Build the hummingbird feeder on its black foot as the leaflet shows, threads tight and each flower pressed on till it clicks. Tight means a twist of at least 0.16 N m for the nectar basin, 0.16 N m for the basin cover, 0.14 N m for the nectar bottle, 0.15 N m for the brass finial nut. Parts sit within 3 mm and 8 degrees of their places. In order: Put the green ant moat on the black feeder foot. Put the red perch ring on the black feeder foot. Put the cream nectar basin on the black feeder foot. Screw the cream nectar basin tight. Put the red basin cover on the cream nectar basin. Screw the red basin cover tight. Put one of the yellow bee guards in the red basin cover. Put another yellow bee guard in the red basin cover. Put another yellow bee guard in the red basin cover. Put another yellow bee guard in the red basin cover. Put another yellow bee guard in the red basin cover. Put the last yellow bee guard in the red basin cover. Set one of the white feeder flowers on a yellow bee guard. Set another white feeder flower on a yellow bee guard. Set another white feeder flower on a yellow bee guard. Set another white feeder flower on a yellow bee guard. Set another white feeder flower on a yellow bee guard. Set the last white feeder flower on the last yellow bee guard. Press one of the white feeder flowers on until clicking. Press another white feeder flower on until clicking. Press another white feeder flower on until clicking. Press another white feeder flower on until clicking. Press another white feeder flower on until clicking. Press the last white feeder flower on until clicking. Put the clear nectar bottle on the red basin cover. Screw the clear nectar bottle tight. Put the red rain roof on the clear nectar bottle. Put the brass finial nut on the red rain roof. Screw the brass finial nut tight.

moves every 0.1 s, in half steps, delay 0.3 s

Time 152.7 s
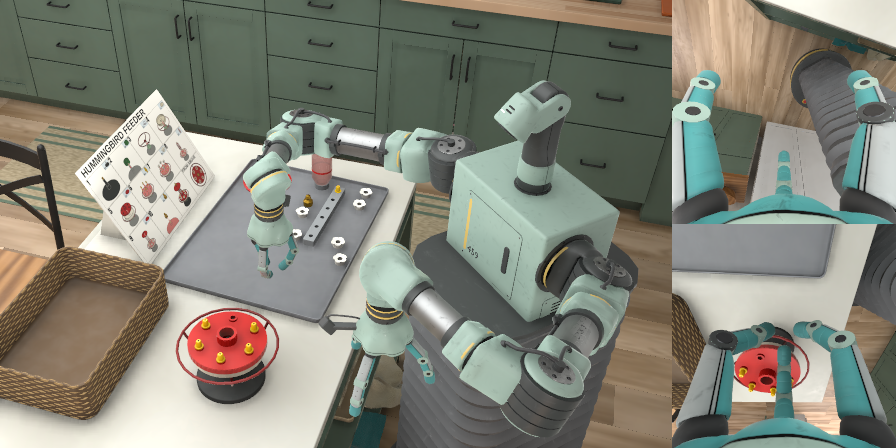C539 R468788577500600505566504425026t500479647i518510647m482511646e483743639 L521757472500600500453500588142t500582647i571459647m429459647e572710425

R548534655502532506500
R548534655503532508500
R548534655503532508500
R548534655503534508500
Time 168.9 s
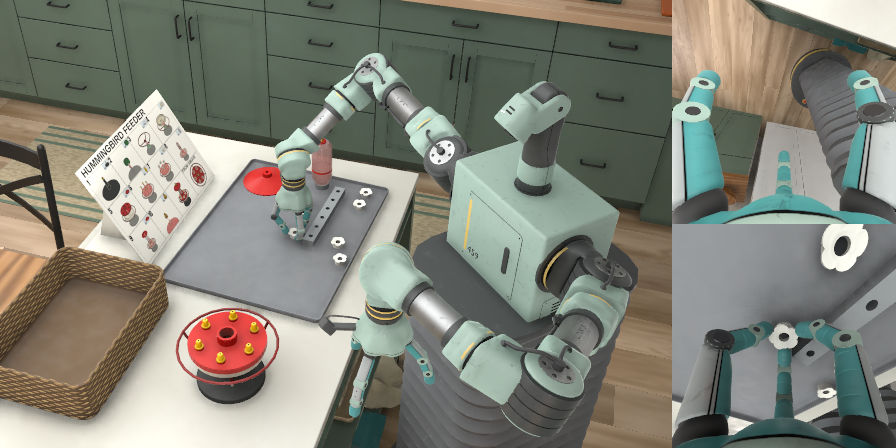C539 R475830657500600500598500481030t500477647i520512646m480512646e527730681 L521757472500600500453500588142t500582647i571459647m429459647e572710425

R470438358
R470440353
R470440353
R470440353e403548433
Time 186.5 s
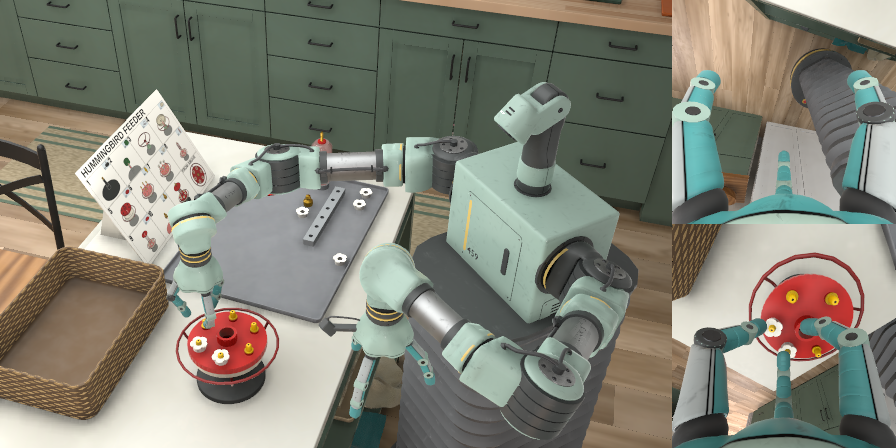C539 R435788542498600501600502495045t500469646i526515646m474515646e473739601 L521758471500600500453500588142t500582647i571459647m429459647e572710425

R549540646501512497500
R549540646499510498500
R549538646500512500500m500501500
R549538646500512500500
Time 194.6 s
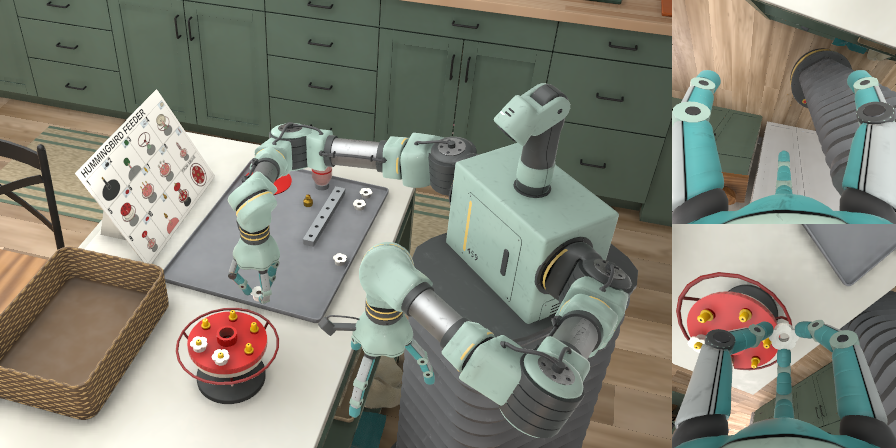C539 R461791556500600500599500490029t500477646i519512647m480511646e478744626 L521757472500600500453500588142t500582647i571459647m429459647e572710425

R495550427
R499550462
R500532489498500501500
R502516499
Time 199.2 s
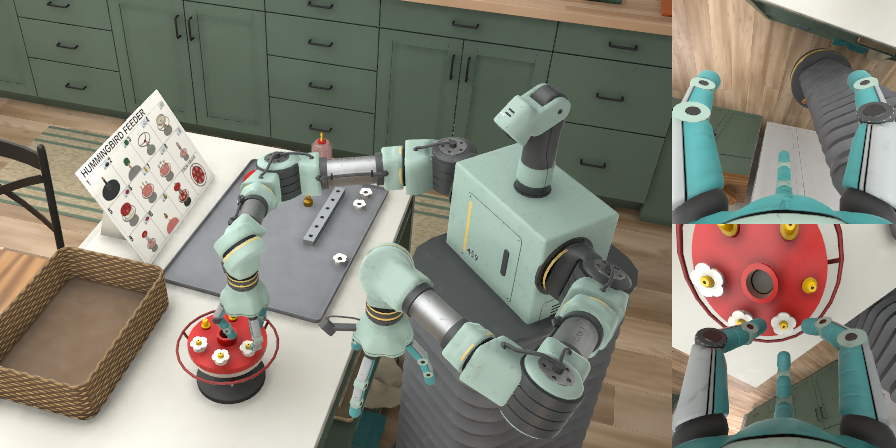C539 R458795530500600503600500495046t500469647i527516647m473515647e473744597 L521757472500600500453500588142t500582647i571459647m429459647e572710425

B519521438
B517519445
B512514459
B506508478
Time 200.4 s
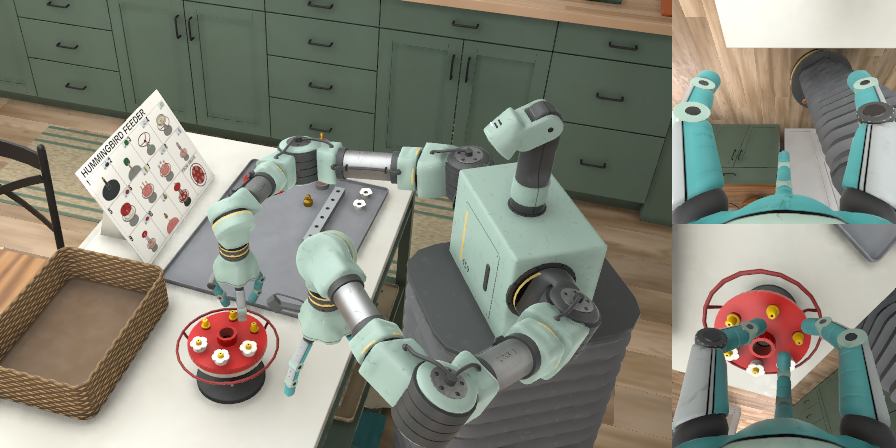C539 R452795551500600503596501470046t500469647i527516647m473515647e483744612 L498757478500600500477500597142t500582647i571459647m429459647e535710420

hold
hold
hold
R505486507
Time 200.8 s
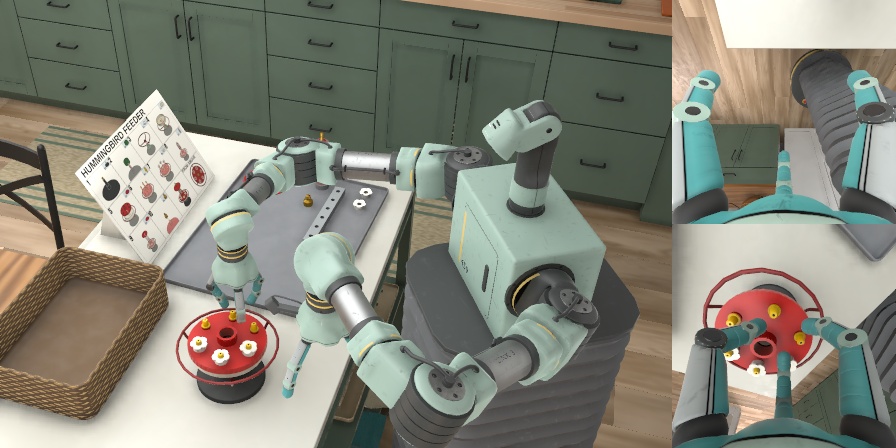C539 R451795550501600503596500470046t500469647i527516647m473515647e483744611 L497758478500600500477500597142t500582647i571459647m429459647e535710420

R511478517
R527480550500502500500
R544494586500504500500
R558510617
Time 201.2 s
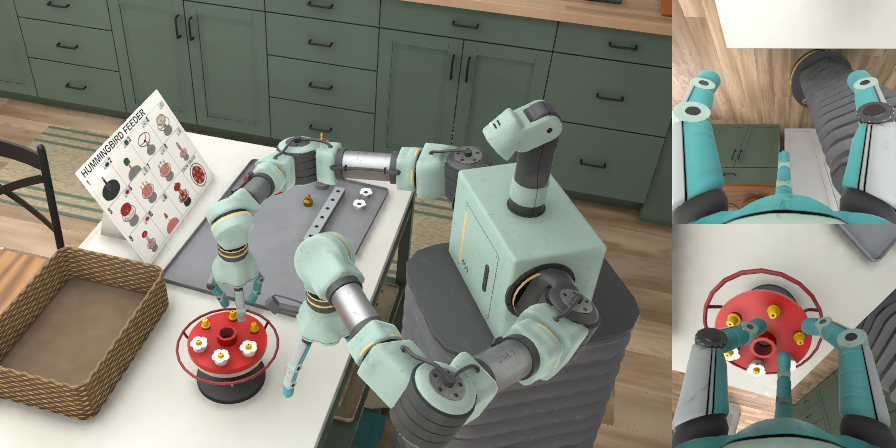C539 R451794551500600503596500470046t500469647i527516647m473515647e483744612 L497758478500600500477500597142t500582647i571459647m429459647e535710420

R564522636498504501500
R568528641498506501500
R569530643500506500500
R571530642500506500500
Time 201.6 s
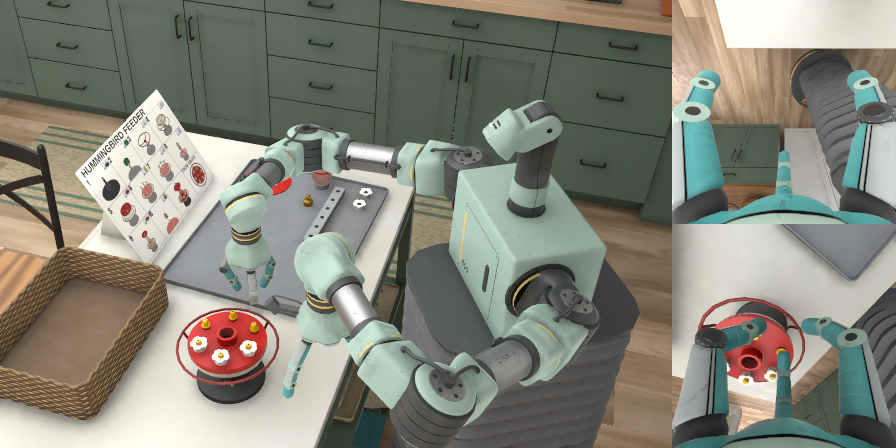C539 R458794564500600503595501469046t500469647i527516647m473515647e487743623 L498757478500600500477500597142t500582647i571459647m429459647e535710420

R571530642499506498500
R571530642499506498500
R568530641500506500500
R570532640500506500500
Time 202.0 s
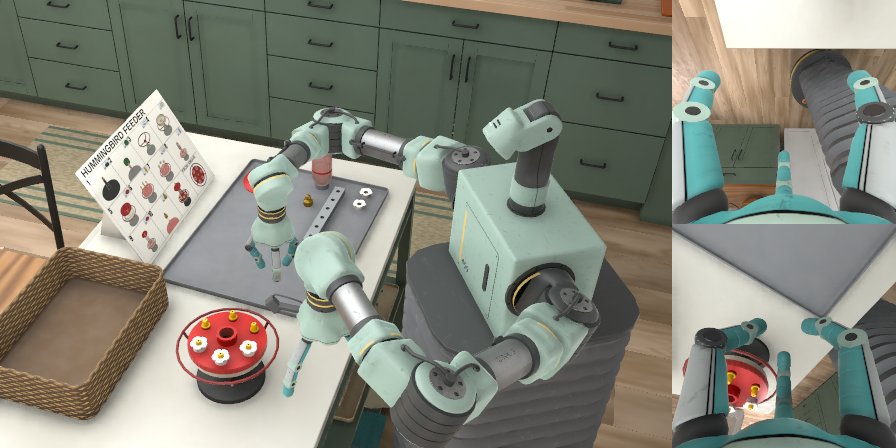C539 R469799588500600502594501466046t500469647i527516647m473515647e501746646 L498757478500600500477500597142t500582647i571459647m429459647e535710420

R570530640500506500500
R570530640500506500500
R570530640
R571530642500506500500
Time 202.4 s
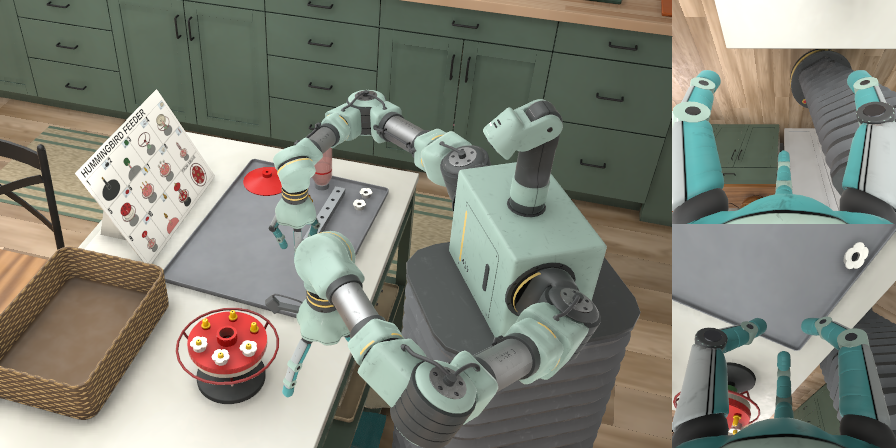C539 R480805612500600501593501462046t500469647i527516647m473515647e521745664 L498757478500600500477500597142t500582647i571459647m429459647e535710420

R569530643500506500500
R569528643500506500500
R570530640500506500500
R570530640500506500500e591456510
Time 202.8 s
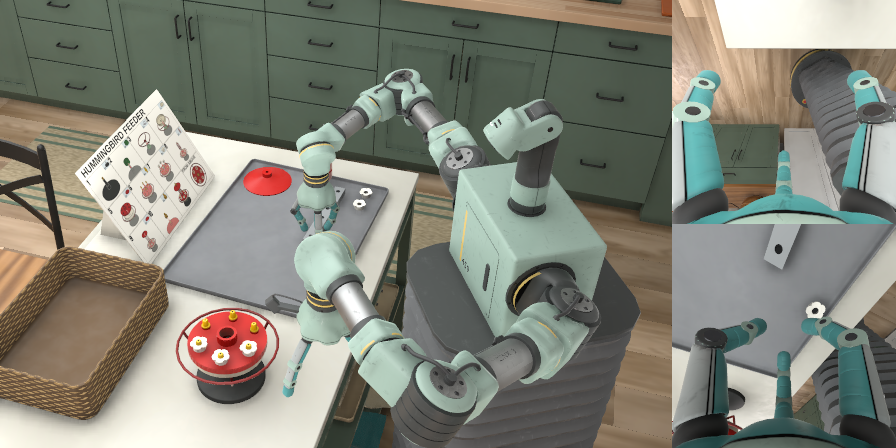C539 R491810635500600501592500460046t500469647i527516647m473515647e543737676 L498757478500600500477500597142t500582647i571459647m429459647e535710420

R570530640500506500500e580466505
R568528641500506500500
R568530641501506502500
R566528636501506502500
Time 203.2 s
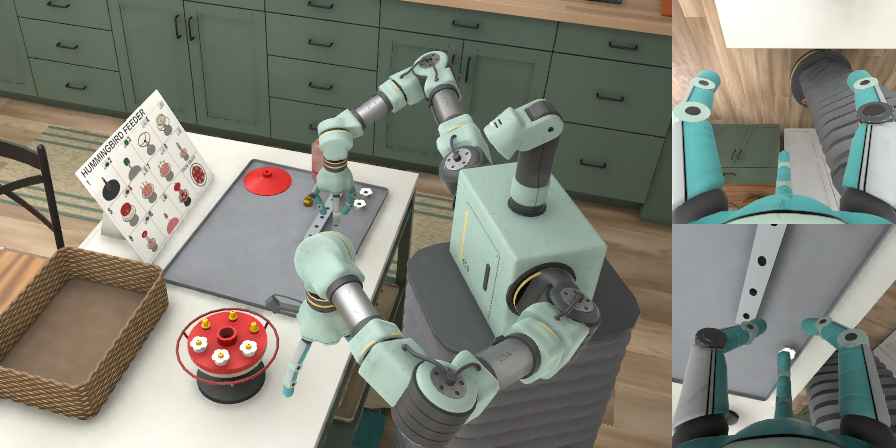C539 R503816658500600500590500457046t500469647i527516647m473515647e561727679 L498757478500600500477500597142t500582647i571459647m429459647e535710420

R561528622
R545526590
R529526556500502500500
R515518524
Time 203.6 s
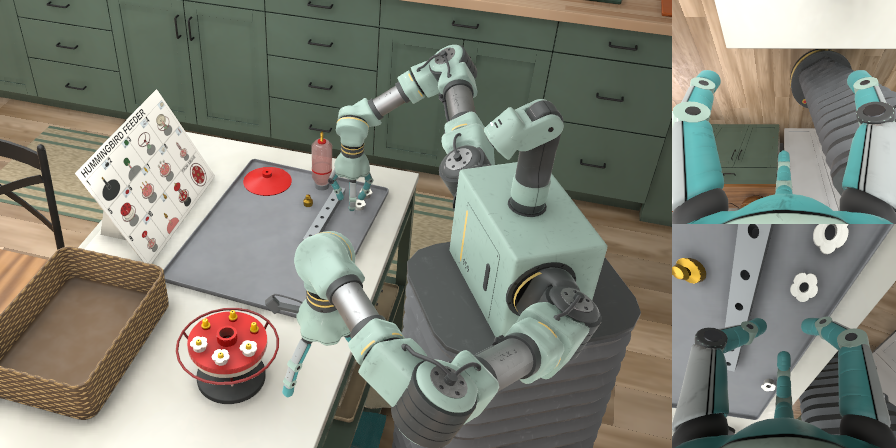C539 R513821681500600500589500454046t500469647i527516647m473515647e572723679 L498757478500600500477500597142t500582647i571459647m429459647e535710420

hold
hold
hold
hold
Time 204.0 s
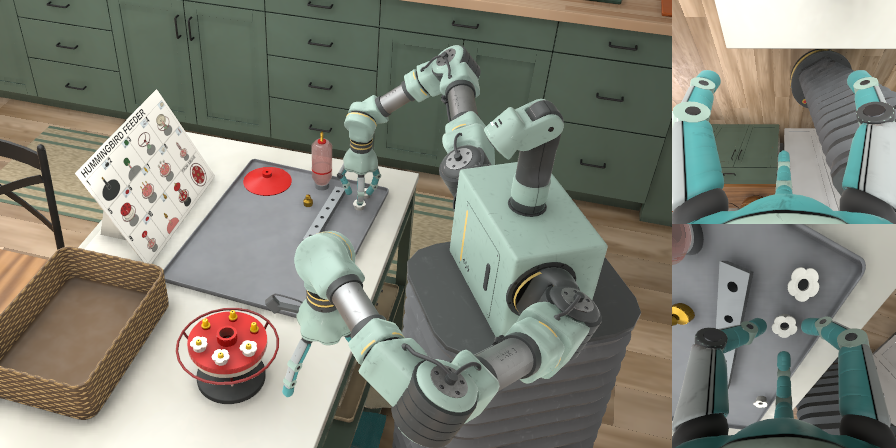C539 R518826691500600500588500453046t500469647i527516647m473515647e573724679 L497757478500600500477500597142t500582647i571459647m429459647e535710420

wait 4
R501502497
R501510496
R501522496
R501530497
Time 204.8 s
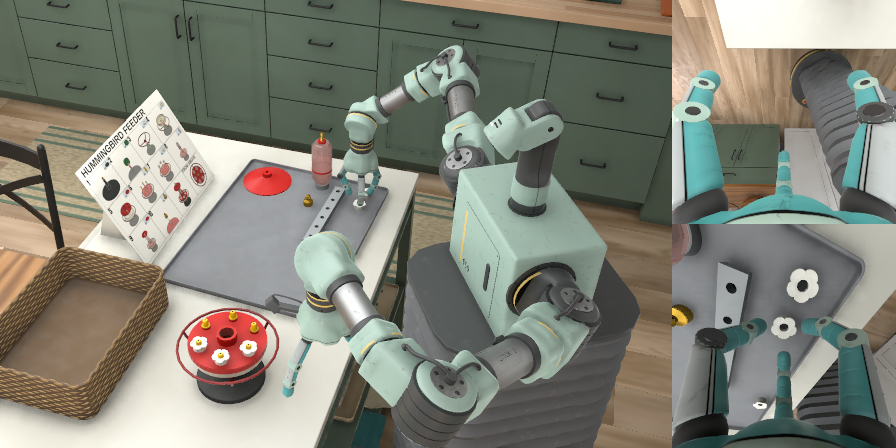C539 R518826691500600500588500453046t500469647i527516647m473515647e573724679 L497757478500600500477500597142t500582647i571459647m429459647e535710420

R501528497
R504522499
hold
hold
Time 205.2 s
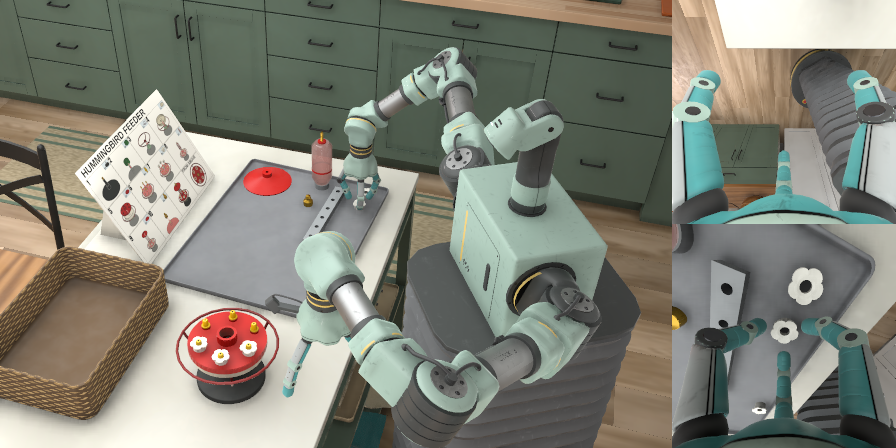C539 R518830691500600500588500453046t500469647i527516647m473515647e572725679 L497757478500600500477500597142t500582647i571459647m429459647e535710420

R502498499
hold
hold
hold
Rt500505500i495497499m504498500
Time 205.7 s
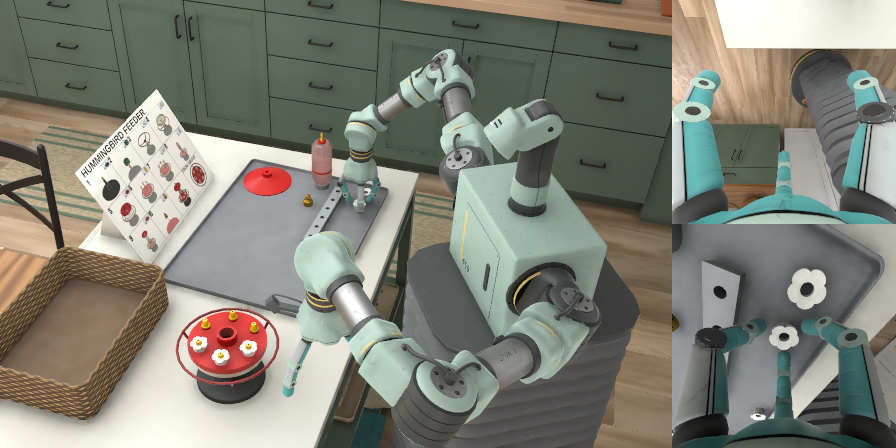C539 R518832691500600500588500453046t500469647i527516647m473515647e570726679 L498757478500600500477500597142t500582647i571459647m429459647e535710420

hold
Rt500505500i495497500m504498500
Rt500505500i496497500m504498500
Rt500505500i496497500m504498500
Rt500505500i495497500m504498500
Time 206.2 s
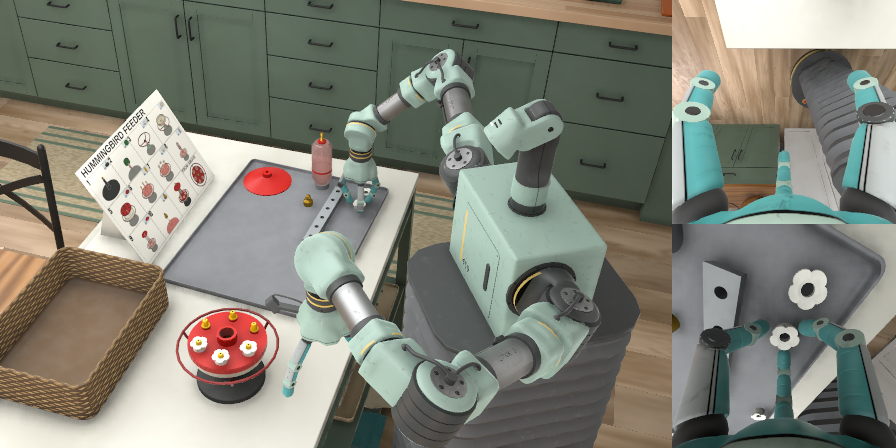C539 R518832691500600500588500453038t500473647i523514647m476514647e570726679 L497757478500600500477500597142t500582647i571459647m429459647e535710420

Rt500501500i499499500m501500500
Rt500504498i495497498m505497498
Rt500507497i491495495m509495496
hold
R501488497e504504501
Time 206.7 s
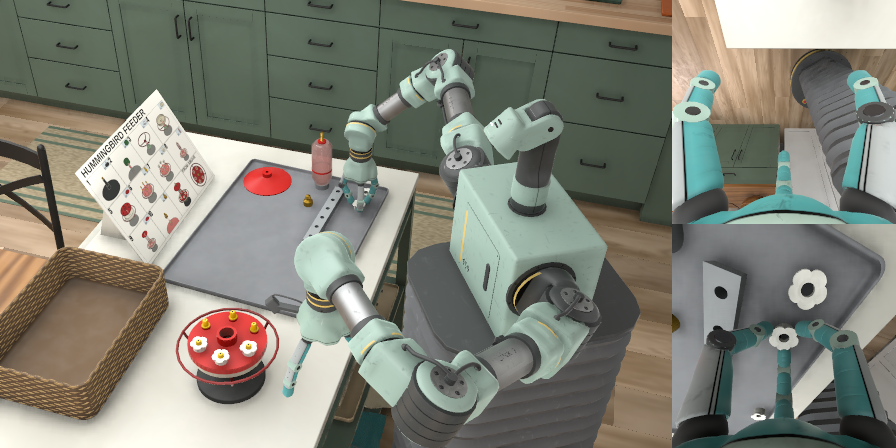C539 R518832691500600500588500453031t500477647i520512647m479513647e570726679 L497757478500600500477500597142t500582647i571459647m429459647e535710420

R501474496e513498500
R493450481
R479428459500498500500
R461418427500496500500
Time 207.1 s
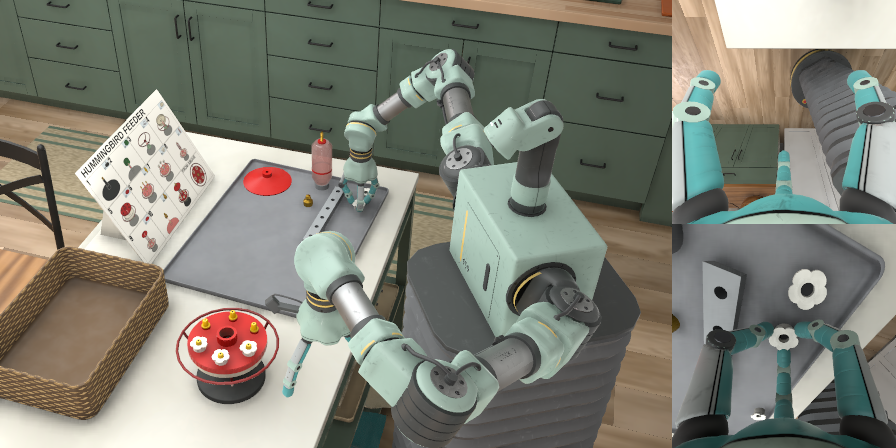C539 R518832691500600500588500453030t500478647i519511646m479512646e570727679 L497757478500600500477500597142t500582647i571459647m429459647e535710420

R442426398500492500500
R429442375500490500500
R422456362500490500500
R421464358500490500500
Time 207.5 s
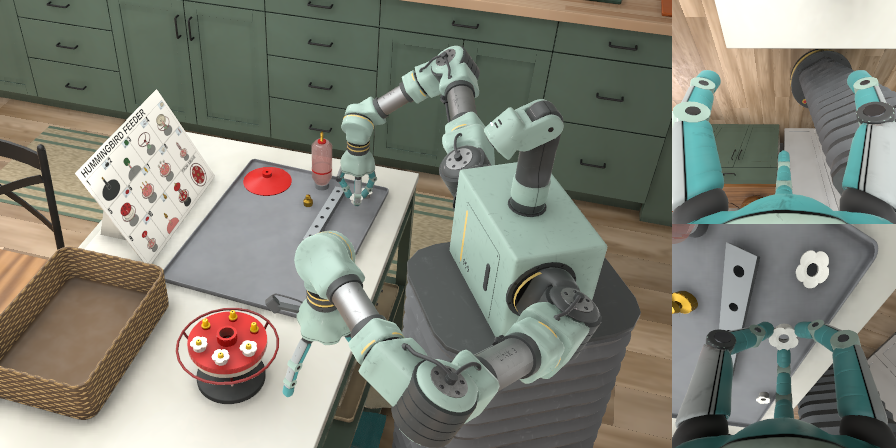C539 R515823686500600500588500453030t500478647i519511646m479512646e573724679 L498757478500600500477500597142t500582647i571459647m429459647e535710420

R419466359500490500500
R421466358500490500500
R420466357500490500500
R420466357500490500500
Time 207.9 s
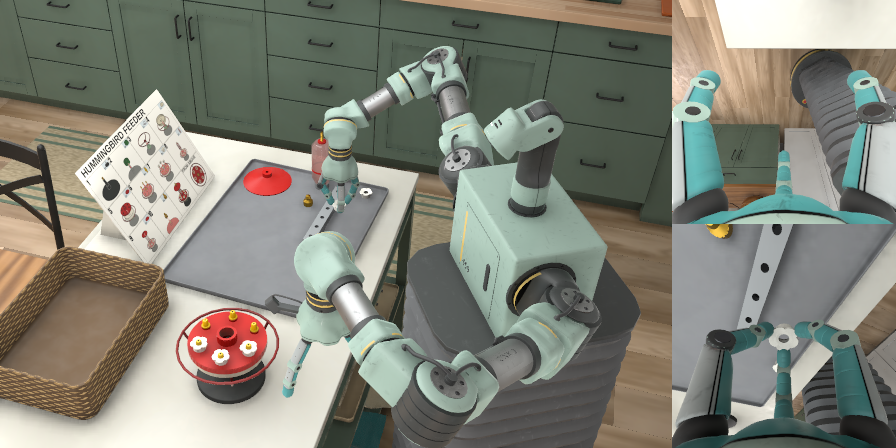C539 R502814665500600500591500458030t500478647i519511646m479512646e565725679 L497758478500600500477500597142t500582647i571459647m429459647e535710420

R420466357500490500500
R418466357500490500500e365564449
R420466357498490501500e361554433
R419466359500490500500
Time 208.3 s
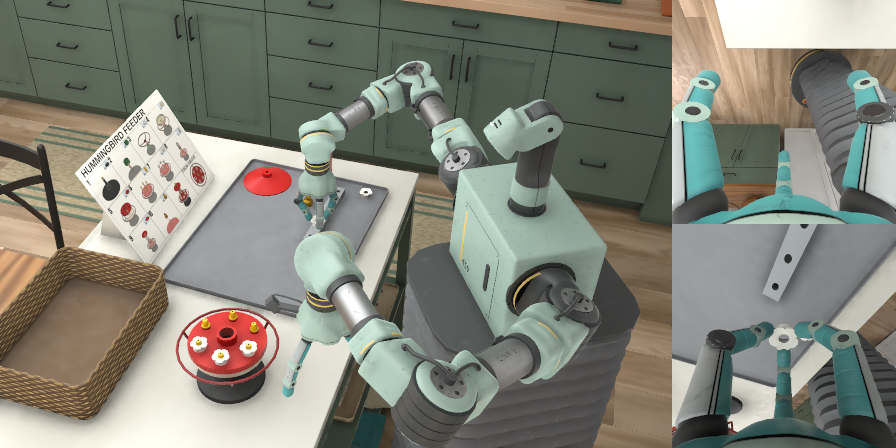C539 R489809641500600500593500464030t500478647i519511646m479512646e548735677 L497757478500600500477500597142t500582647i571459647m429459647e535710420

R421466358500490500500
R421466358501490502500
R420466357501490502500
R420466357501490502500
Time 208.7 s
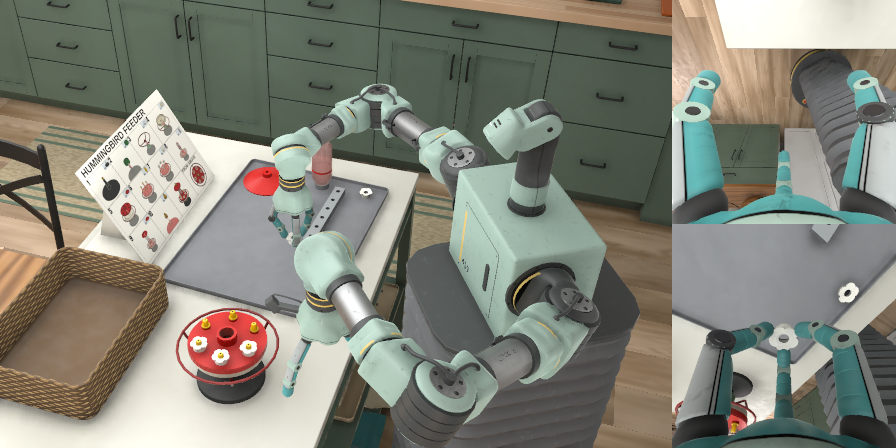C539 R475804618500600500595500469030t500478647i519511646m479512646e526744667 L497757478500600500477500597142t500582647i571459647m429459647e535710420

R420466357500490500500
R421466358500490500500
R421464358498490501500
R421466358499490503500
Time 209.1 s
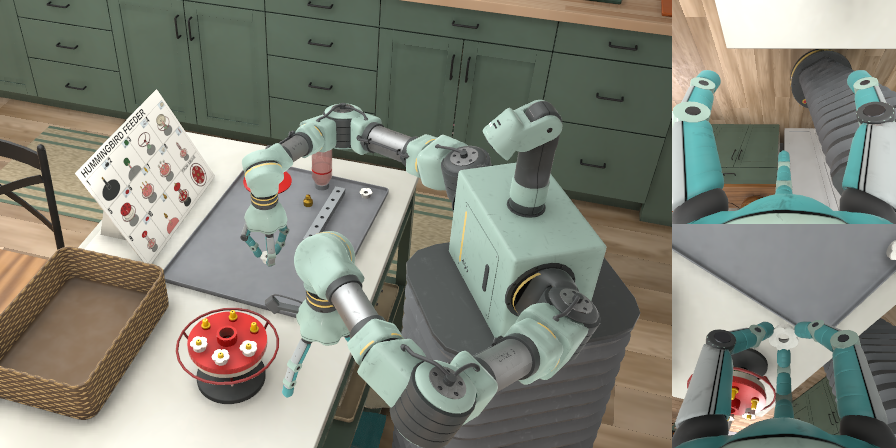C539 R461799595500600500597500474030t500478647i519511646m479512646e504747650 L497757478500600500477500597142t500582647i571459647m429459647e535710420

R421466358499490503500i493496497m509496496
R425476363501490502500
R428490373501492502500
R445508401501494502500
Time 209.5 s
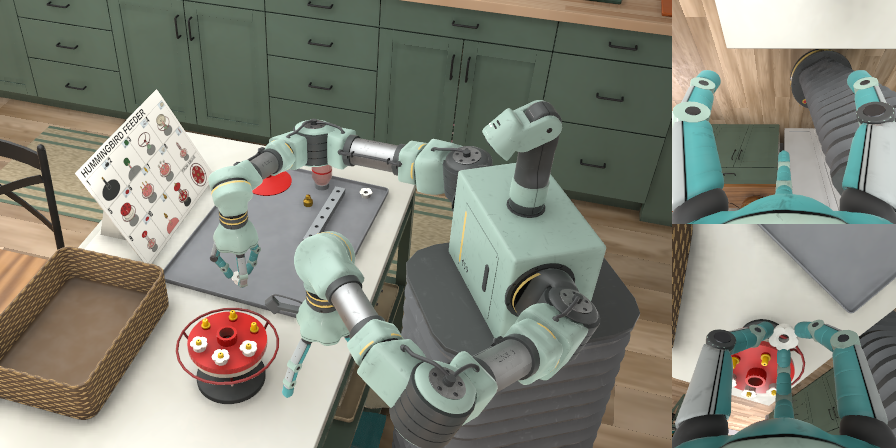C539 R447794572501600500598499480030t500478647i519511646m479512646e489744628 L497758478500600500477500597142t500582647i571459647m429459647e535710420

R467526439
R487530475499498503500
R499522496
hold
